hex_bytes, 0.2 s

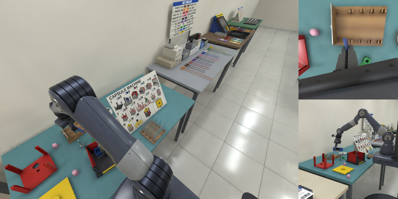R -503 662 443, -24 96 13, 41 -2 91, 3. Base. Camera 1560, 0 70 72, 100 0 0

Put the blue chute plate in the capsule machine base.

60D73361388A7D8609FF6800800800
